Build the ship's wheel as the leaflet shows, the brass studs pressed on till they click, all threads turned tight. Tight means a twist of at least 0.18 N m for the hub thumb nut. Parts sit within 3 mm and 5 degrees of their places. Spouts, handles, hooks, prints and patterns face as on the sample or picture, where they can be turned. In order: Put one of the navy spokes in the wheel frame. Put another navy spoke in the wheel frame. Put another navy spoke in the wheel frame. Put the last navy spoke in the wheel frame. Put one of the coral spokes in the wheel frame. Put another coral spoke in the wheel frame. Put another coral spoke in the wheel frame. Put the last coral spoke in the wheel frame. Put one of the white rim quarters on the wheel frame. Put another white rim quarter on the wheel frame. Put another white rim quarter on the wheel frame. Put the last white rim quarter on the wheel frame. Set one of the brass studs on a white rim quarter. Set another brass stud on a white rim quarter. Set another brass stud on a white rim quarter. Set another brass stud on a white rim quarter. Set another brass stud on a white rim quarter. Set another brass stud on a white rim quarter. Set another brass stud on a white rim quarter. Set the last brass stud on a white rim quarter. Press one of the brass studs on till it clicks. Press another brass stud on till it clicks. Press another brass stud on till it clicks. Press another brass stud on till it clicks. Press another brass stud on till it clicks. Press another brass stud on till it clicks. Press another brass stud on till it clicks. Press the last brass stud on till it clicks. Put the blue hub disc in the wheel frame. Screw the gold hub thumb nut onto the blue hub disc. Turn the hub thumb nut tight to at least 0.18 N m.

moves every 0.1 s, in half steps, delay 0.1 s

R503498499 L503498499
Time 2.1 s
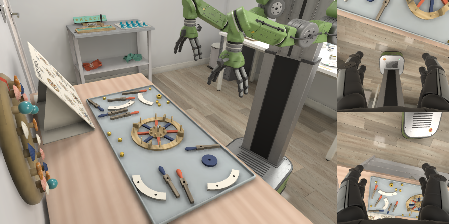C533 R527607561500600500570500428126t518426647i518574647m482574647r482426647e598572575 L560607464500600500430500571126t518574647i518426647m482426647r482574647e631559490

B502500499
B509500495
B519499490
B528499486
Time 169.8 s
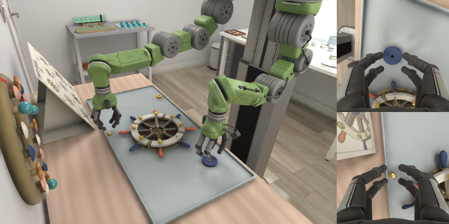C533 R438648452500600501587500549025t518479647i518520647m482520646r482480646e498577500 L540646410500600501428500431042t519529647i518471647m482471647r482529647e598604456

R508520506
R515518510
R520510513
R520502513
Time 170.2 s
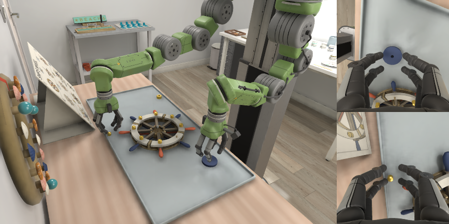C533 R441652453500600501587500549025t518479647i518520647m482520646r482480646e501581502 L540646410500600501428500431042t519529647i518471647m482471647r482529647e598604456

R521498512
R519498510
R512494508
R504490505
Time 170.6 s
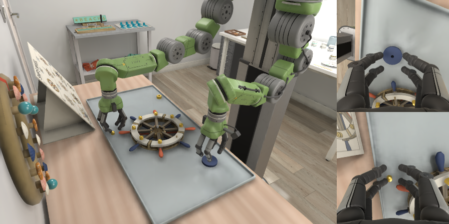C533 R444652455500600500587500549025t518479647i518520647m482520646r482480646e504584504 L540646410500600501428500431042t519529647i518471647m482471647r482529647e598604456

R494492498
R489498495
R491510496
R498518499
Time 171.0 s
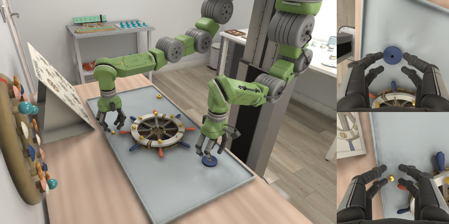C533 R442652454500600501587500549025t518479647i518520647m482520646r482480646e502582502 L540646410500600501428500431042t519529647i518471647m482471647r482529647e598604456

R502516501
R502506501
R501502503
hold
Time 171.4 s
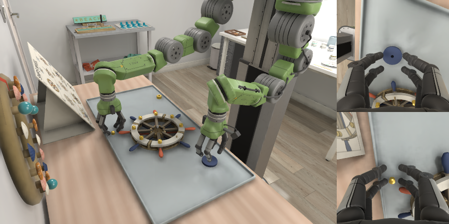C533 R442654454500600501587500549025t518479647i518520647m482520646r482480646e502583502 L540646410500600501428500431042t519529647i518471647m482471647r482529647e598604456

hold
Rt500503500i500497500m500498500r500502500
Rt500505500i500495500m500496500r500504500
R503498502t500505500
Rt500505500i500495500m500496500r500504500
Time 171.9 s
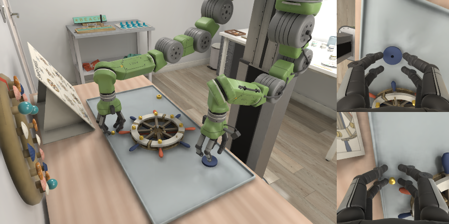C533 R442654454500600501587500549017t518484647i518517647m482517646r482483646e502583502 L540646410500600501428500431042t519529647i518471647m482471647r482529647e598604456

Rt500505500i500495500m500496500r500504500
Rt500505500i500495500m500496500r500504500
Rt500505500i500495500m500496500r500504500
Rt500505500i500495500m500501500r500499500
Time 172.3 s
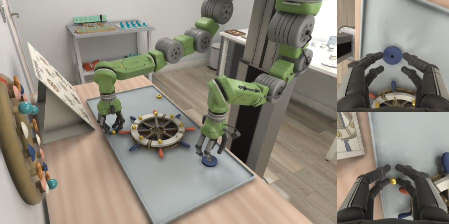C533 R442654454500600501587500549006t518490647i518512647m482515647r482485647e502583502 L540646410500600501428500431042t519529647i518471647m482471647r482529647e598604456

Rt500505500i500495500m500501500r500499500
Rt500505500i500495500
Rt500502499i500497499m500497499r500503499
Rt500505497i500492496m500490497r500510497
Rt500509495i500486493m500484494r500516494
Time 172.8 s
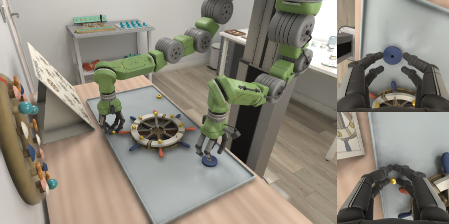C533 R442654454500600501587500549000t518494646i518507647m482514646r482486646e502583502 L540646410500600501428500431042t519529647i518471647m482471647r482529647e598604456

Rt500510495i500485492m500483493r500517493
hold
hold
R502484501
R503466502
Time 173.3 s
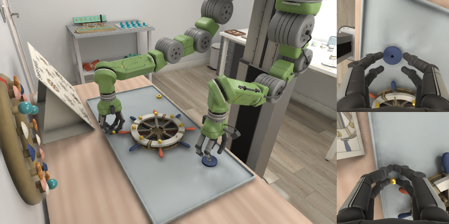C533 R442654454500600501587500549000t518495646i518506646m482513646r482486646e502583502 L540646410500600501428500431042t519529647i518471647m482471647r482529647e598604456

R509448501t500503498i500495497m500493497r500507497
R522442500t500500499i500498499m500496499r500504499
R550450493i500498499
R581468486i500498499
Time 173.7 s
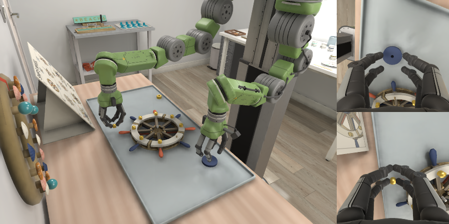C533 R447643453499600500587501549000t518494646i518507646m482514647r482486647e506582503 L540646410500600501428500431042t519529647i518471647m482471647r482529647e598604456

R602486483m500495498r500505498
R609496481
R611500480
R611500480
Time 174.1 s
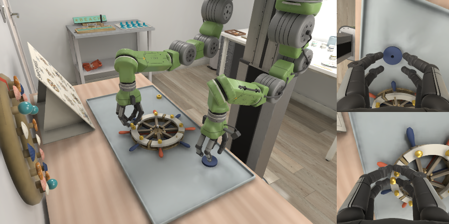C533 R468641449499600500587501549000t518494646i518507646m482514646r482486647e520588506 L540646410500600501428500431042t519529647i518471647m482471647r482529647e598604456

R610502482
R610502482
R610502482t500502499i500497499
R606500481
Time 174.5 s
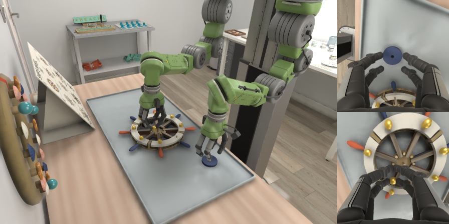C533 R491641444499600500587501549000t518494646i518507646m482514646r482486646e532593508 L540646410500600501428500431042t519529647i518471647m482471647r482529647e598604456

R595500483t500503499
R578500487
R550500493
R527500496
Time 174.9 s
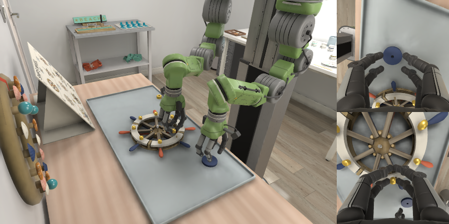C533 R507641441499600501587500549000t518494646i518507646m482514646r482486646e539595509 L540646410500600501428500431042t519529647i518471647m482471647r482529647e598604456

hold
R503500502
hold
hold
hold
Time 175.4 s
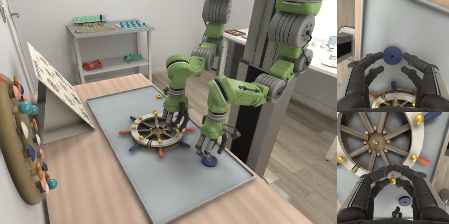C533 R508642441500600501587500549000t518494646i518507646m482514646r482486646e540595509 L540646410500600501428500431042t519529647i518471647m482471647r482529647e598604456

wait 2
R502510501497500501500
R500520500
R499522502
R499514502
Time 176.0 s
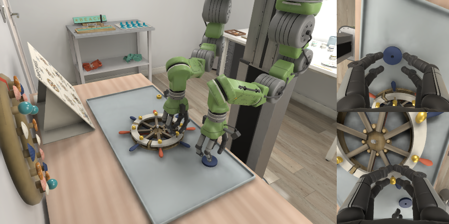C533 R508645441500600500587500549000t518494646i518507646m482514646r482486646e540597510 L540646410500600501428500431042t519529647i518471647m482471647r482529647e598604456

R502510501
R502508501
R501504503
hold
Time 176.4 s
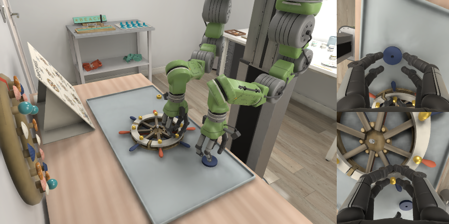C533 R508647441500600500587501549000t518494646i518507646m482514646r482486646e540598510 L540646410500600501428500431042t519529647i518471647m482471647r482529647e598604456

hold
hold
R501498503t500501500i500498499m500496499r500504499 L503490499
R502496501t500495500i500504500m500500499r500500499 L506482494
R502494501t500489501i500510501m500504500r500496500 L512476486498498499500e497496493
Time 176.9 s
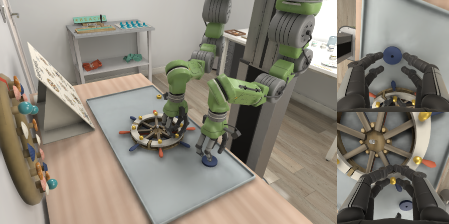C533 R508647441500600500587501549000t518493646i518508646m482514647r482485647e540598510 L540644409500600501428500431042t519529647i518471647m482471647r482529647e598603456

R502492501t500488501i500512501m500505500r500495500 L515478477e496496492
R501486503m500505501 L518486473e495496489
R501480503t500496500m500503500 L519494472
R503478499 L519500472
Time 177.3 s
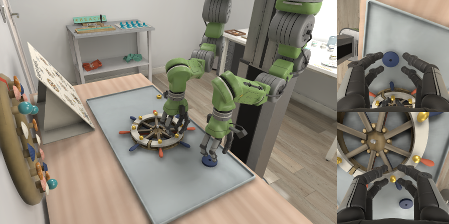C533 R508644441499600500587501549022t518481647i518519647m482519647r482481647e540597510 L544641403500600500429500430042t519529647i518471647m482471647r482529647e597602454

R507478493 L518498473
R517486475 L517498475
R523496462 L513498480
R520500465 L510498488
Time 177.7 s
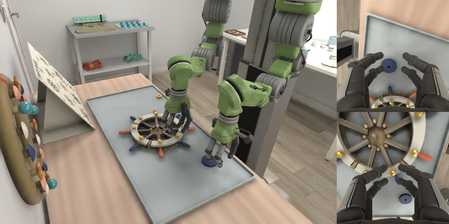C533 R511642436500600500587501549023t518481647i518520647m482520646r482480647e540594506 L547641398500600500429500430042t519529647i518471647m482471647r482529647e597601452

R513500477 L506498494
hold
hold
R502500504
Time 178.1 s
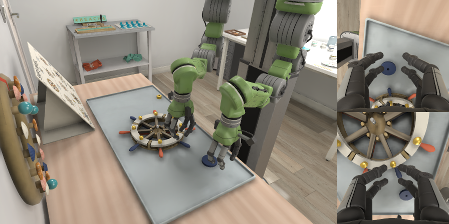C533 R512642433499600500587501549023t518481647i518520647m482520646r482480647e540594504 L547641397500600500428500430042t519529647i518471647m482471647r482529647e597601452

hold
hold
hold
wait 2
Rt500505500i500495500m500496500r500505500
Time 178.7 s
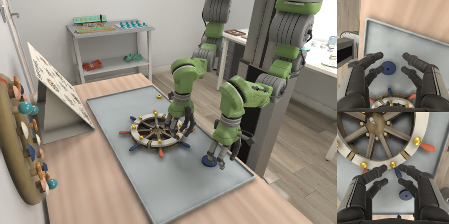C533 R513642433499600500587501549023t518481647i518520647m482520646r482480647e540594504 L547641397500600500428500430042t519529647i518471647m482471647r482529647e597601452

hold
Rt500505500i500495500m500496500r500505500
Rt500505500i500494500m500495500r500505500
Rt500505500i500495500r500505500
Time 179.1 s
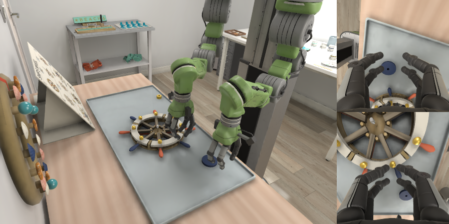C533 R513642433499600500587501549011t518487647i518514647m482515646r482486647e540594504 L547641397500600500428500430042t519529647i518471647m482471647r482529647e597601452

Rt500505500i500494500m500495500r500505500
Rt500505500i500494500m500495500r500505500
Rt500505500i500494500m500495500r500505500
Rt500504500i500495500m500495500r500505500
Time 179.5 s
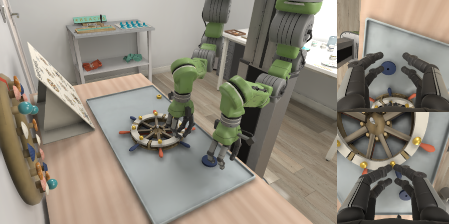C533 R513642433499600500587501549000t518493647i518508647m482509647r482492647e540594504 L547641397500600500428500430042t519529647i518471647m482471647r482529647e597601452

Rt500503500m500495500r500504500
Rt500503499i500495498m500498499r500503499
Rt500506497i500491496m500494497r500506497
Rt500505498i500492497m500495498
Rt500505498i500492497m500495498r500506498
Rm500495498
R501504503i500493497
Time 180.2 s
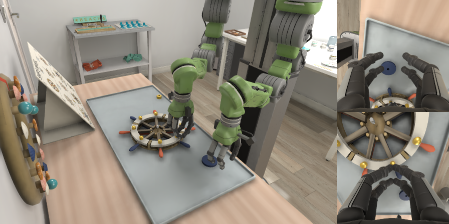C533 R513642433499600500587501549000t518494647i518506648m482507647r482495647e540594504 L547641397500600500428500430042t519529647i518471647m482471647r482529647e597601452

R499512502501500498500
R498518503t500504498
R499522502
R499528504
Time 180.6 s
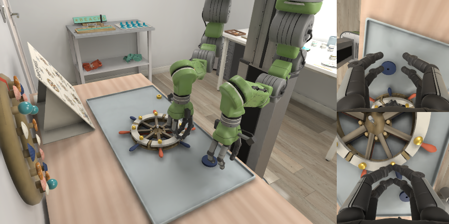C533 R513644432500600500587500549000t518495647i518507647m482507647r482495647e540595503 L548641397500600500428500430042t519529647i518471647m482471647r482529647e597601452

R498534503t500506497i500489496m500492496r500509496
R498536503t500507497
hold
Rm500492497
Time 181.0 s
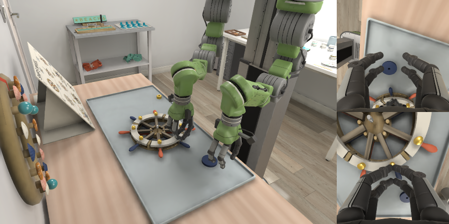C533 R513644432499600500587501549000t518494646i518506646m482507646r482495647e540595503 L548641397500600500428500430042t519529647i518471647m482471647r482529647e597601452

Rt500508497i500489497
hold
hold
R498508506
R498486506
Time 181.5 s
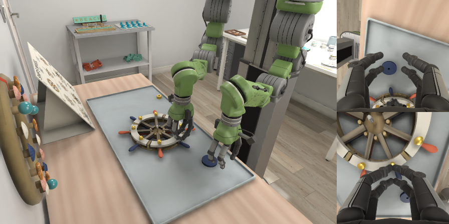C533 R512644432499600501587500549000t518494647i518506646m482507646r482495647e540595502 L548641397500600500428500430042t519529647i518471647m482471647r482529647e597601452

R490480501
R479480491i500489495m500491496
R460490481t500509497i500487495m500489496r500510495
R440496470t500510496i500486494m500488495r500512494
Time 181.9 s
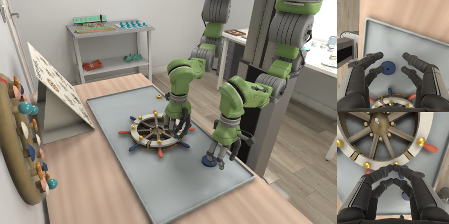C533 R508642430500600501587499549000t518495647i518506647m482507646r482495647e537592500 L547641397500600500428500430042t519529647i518471647m482471647r482529647e597601452

R435500464t500510495i500485493m500487494r500513493
R442504469t500509496i500487494m500489495r500511495
R463504480t500510495i500485493m500487494r500513494
R481502492t500505498i500492497m500494498r500506498
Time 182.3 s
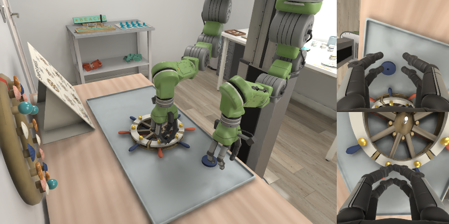C533 R496642423501600501587499549000t518495647i518506647m482506646r482495647e530588492 L547641397500600500428500430042t519529647i518471647m482471647r482529647e597601452

R496506499t500503498i500494497m500497498r500503498
R501510503i500495497
R501518503
R499522502i500494497m500496498r500505498
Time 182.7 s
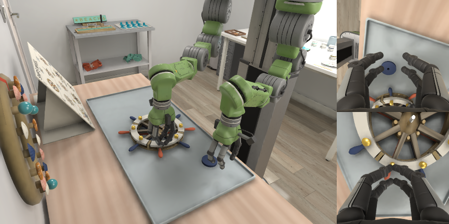C533 R495644423500600500587500549000t518495647i518507647m482507646r482494646e529588492 L548641397500600500428500430042t519529647i518471647m482471647r482529647e597601452

R501528503t500506497i500489496m500492497r500508496
R501534503i500488496
R501536506t500506498
Rt500507498m500492497r500508497
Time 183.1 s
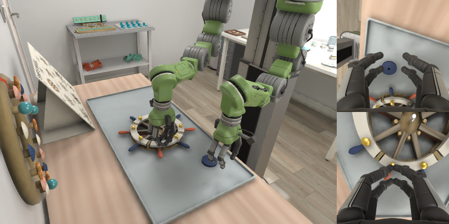C533 R495644423499600500587501549000t518495646i518507646m482507646r482495646e529588491 L548641397500600500428500430042t519529647i518471647m482471647r482529647e597601452

hold
hold
hold
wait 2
R503508507
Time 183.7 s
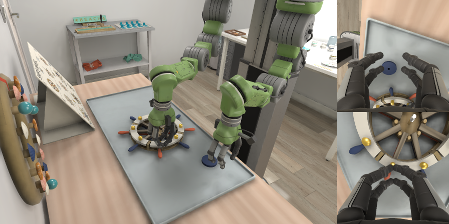C533 R495644422499600500587501549000t518495646i518508646m482507646r482495646e529588491 L548641397500600500428500430042t519529647i518471647m482471647r482529647e597601452

R500486507
R490480508t500508497i500488496r500509496
R479482510m500491497r500510496
R457490517t500509496i500487494m500489495r500511495
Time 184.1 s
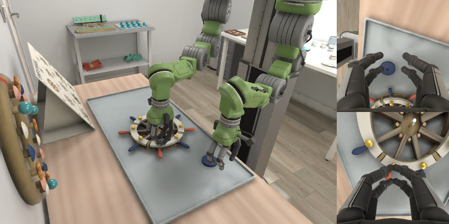C533 R493642423500600501587500549000t518495647i518506647m482507646r482495646e528587492 L547641397500600500428500430042t519529647i518471647m482471647r482529647e597601452

R435496522i500486493m500488494r500512494
R428500522t500510495i500485493m500487494r500513494
R436504520t500511494i500483492m500486493r500515493
R458504513t500512494i500482491m500485492r500516492
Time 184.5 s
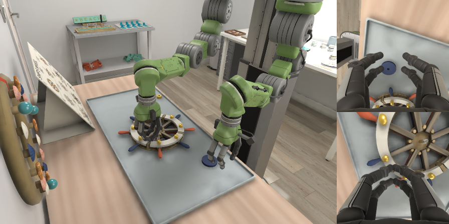C533 R480642427501600500587499549000t518495647i518506647m482506646r482495646e521585492 L547641397500600500428500430042t519529647i518471647m482471647r482529647e597601452

R480502508t500506497i500491496m500493497r500507497
R495506504t500504498i500494497m500496498r500504498
R501512503t500503498
R501518503i500494497m500496498r500504498
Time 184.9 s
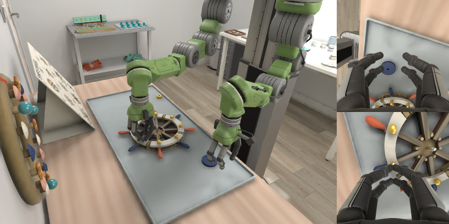C533 R477643428500600500587500549000t518494647i518506647m482507646r482495647e520585492 L548641397500600500428500430042t519529647i518471647m482471647r482529647e597601452

R502524504m500496498
R502530504i500495499
R501536503t500512494i500485493m500485492r500515492
Rt500519490i500475487m500475486r500525485
